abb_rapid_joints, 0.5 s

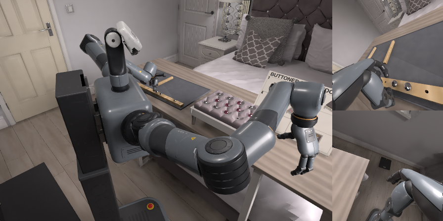R joints 102 100 -90 111 101 -96 120, 515 -393 243, 1 45 -89, 0 -89 -45, 96, tips 17 -13 122, 29 102 125, 6 107 124, -18 107 121. L joints 74 130 -113 138 38 -60 113, 363 534 56, 0 1 -100, -39 -92 -1, 15, tips 18 -24 108, 26 -68 109, 6 -43 74, -13 -40 66. Torso joints 623. Base. Camera -56 -713 767, 31 77 -56, 92 -38 -2
T_ROB_R: MoveAbsJ [101.6,99.6,-90.5,110.9,101.1,-96.0,120.4], vmax, fine, tool0;
T_ROB_R: g_MoveTo 96.0;
T_ROB_R: Set_thumb [17.3,-13.1,121.8];
T_ROB_R: Set_index [28.6,101.9,124.8];
T_ROB_R: Set_middle [5.6,106.8,124.4];
T_ROB_R: Set_ring [-18.0,106.9,120.7];
T_ROB_L: MoveAbsJ [73.8,130.0,-113.4,138.1,37.5,-60.1,113.0], vmax, fine, tool0;
T_ROB_L: g_MoveTo 14.7;
T_ROB_L: Set_thumb [17.7,-24.3,107.8];
T_ROB_L: Set_index [25.9,-67.7,109.2];
T_ROB_L: Set_middle [5.6,-43.4,74.3];
T_ROB_L: Set_ring [-13.1,-40.1,66.3];
Set_torso [622.9];
Set_base [0.0,0.0,0.0];

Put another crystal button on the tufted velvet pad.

T_ROB_R: MoveAbsJ [101.6,99.5,-90.5,110.8,101.1,-96.0,120.5], vmax, fine, tool0;
T_ROB_R: Set_thumb [17.0,-12.6,121.7];
T_ROB_R: Set_index [29.2,105.1,122.9];
T_ROB_R: Set_ring [-17.5,106.9,120.7];
T_ROB_L: MoveAbsJ [73.3,126.9,-114.4,135.5,37.7,-58.8,114.9], vmax, fine, tool0;
T_ROB_L: g_MoveTo 15.1;
T_ROB_L: Set_thumb [17.6,-24.3,107.7];
T_ROB_L: Set_index [25.4,-67.8,109.1];
T_ROB_L: Set_middle [5.6,-43.4,74.4];
T_ROB_L: Set_ring [-13.2,-40.3,66.1];
